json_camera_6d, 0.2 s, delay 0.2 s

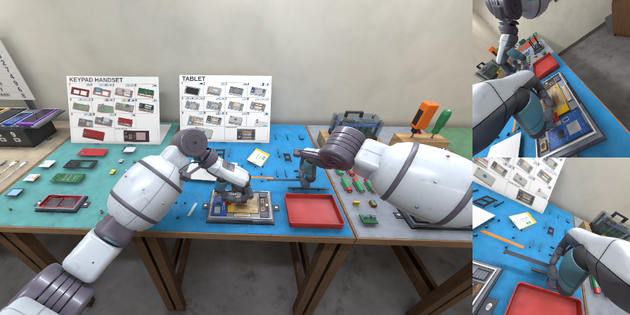R 229 80 746, -11 78 61, 17 -59 79, 0, tips 24 46 133, 27 67 136, 9 55 84. L 0 145 708, 7 80 60, -100 4 7, 0, tips 24 -49 131, 28 -64 133, 9 -56 79. Base. Camera 556, 0 -80 -60
{"right": {"position": [0.229, 0.080, 0.746], "rotation": [-0.979, -0.191, 0.067, 0.169, -0.589, 0.790], "gripper": 0.000, "thumb": [0.024, 0.046, 0.133], "index": [0.027, 0.067, 0.136], "middle": [0.009, 0.055, 0.084]}, "left": {"position": [0.000, 0.145, 0.708], "rotation": [-0.035, 0.599, -0.800, -0.997, 0.037, 0.072], "gripper": 0.000, "thumb": [0.024, -0.049, 0.131], "index": [0.028, -0.064, 0.133], "middle": [0.009, -0.056, 0.079]}, "base": [0.000, 0.000, 0.000]}

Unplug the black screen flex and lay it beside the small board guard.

{"right": {"position": [0.259, 0.028, 0.820], "rotation": [-0.977, -0.207, 0.052, 0.169, -0.602, 0.781], "gripper": 0.000, "thumb": [0.025, 0.049, 0.131], "index": [0.028, 0.064, 0.134], "middle": [0.009, 0.055, 0.082]}, "left": {"position": [0.001, 0.156, 0.717], "rotation": [-0.036, 0.594, -0.804, -0.997, 0.039, 0.073], "gripper": 0.001, "thumb": [0.025, -0.054, 0.131], "index": [0.029, -0.060, 0.133], "middle": [0.009, -0.056, 0.079]}, "base": [0.000, 0.000, 0.000]}
